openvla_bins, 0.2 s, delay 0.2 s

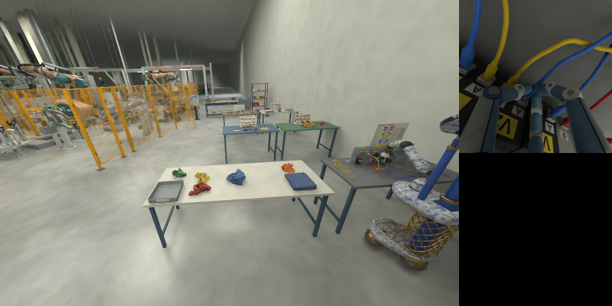R 2056 118 2079, 3 83 55, -98 13 -14, 7, tips 0 -16 143, 9 5 142, -7 6 143. Base. Camera 1149, -4 -90 -43

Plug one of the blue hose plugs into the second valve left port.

128 128 129 132 128 128 7 128 128 128 128 128 128 128 128 128 128 128 128
